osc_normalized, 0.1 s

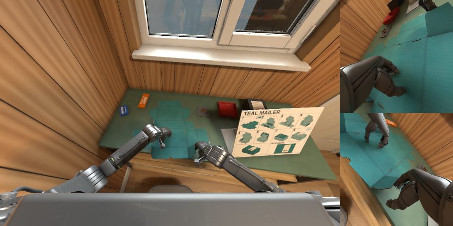R 331 -161 55, -10 0 -100, 98 18 -10, 39, tips 12 13 105, 16 64 105, 4 65 105, -10 66 102, -23 67 92. L 435 23 16, -4 4 -100, -72 69 6, 38, tips 13 -13 105, 17 -63 105, 4 -65 105, -10 -66 102, -23 -67 92. Base. Head 0 54. Camera 121 -2 720, 59 0 -81, 0 -100 0

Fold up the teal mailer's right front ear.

[-0.003, 0.070, -0.001, -0.009, -0.003, 0.029, 0.02, 0.000, 0.000, 0.000, 0.006, 0.002, -0.001, 0.000, 0.000, 0.000, 0.000, 0.000, 0.000, 0.000, 0.000, 0.000, -0.001, 0.003, 0.001, 0.000, 0.000, 0.000, -0.09, 0.000, 0.000, 0.000, 0.000, -0.006, 0.000, 0.000, 0.000, 0.000, 0.000, 0.000, 0.000, 0.000, 0.000, 0.000, 0.000, 0.000, 0.000, 0.000, 0.000]
